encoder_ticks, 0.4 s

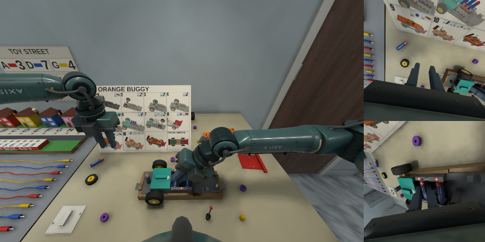R joints 86 37 -96 124 -95 49 86, 340 17 50, 0 58 -82, 2 -82 -58, 13. L joints 129 54 -126 111 -71 80 50, 421 260 130, 0 0 -100, 3 -100 0, 25. Torso joints 276. Base. Head 0 35. Camera 117 0 442, 82 0 -57, 0 -100 0
3026,2471,950,3460,963,2607,3022,13,3511,2659,618,3311,1244,2958,2617,25,276,0,0,2048,2049,2445

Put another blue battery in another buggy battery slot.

3025,2473,950,3462,962,2607,3021,28,3511,2659,618,3310,1245,2958,2616,25,276,0,0,2048,2050,2446
